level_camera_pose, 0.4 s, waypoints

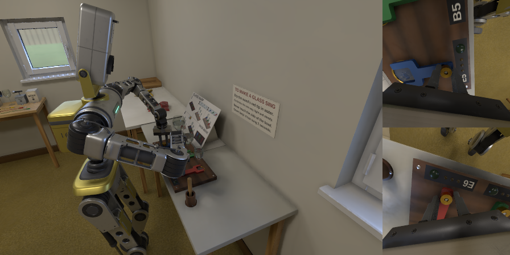R -91 695 850, 0 100 0, -78 0 62, 36. L -208 695 1135, 0 100 0, -100 0 3, 26. Base. Camera 746, -2 46 89, 100 5 0
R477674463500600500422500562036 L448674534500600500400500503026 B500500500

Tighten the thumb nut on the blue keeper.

R477674462500600500403500477036 L448674534500600500436500577015
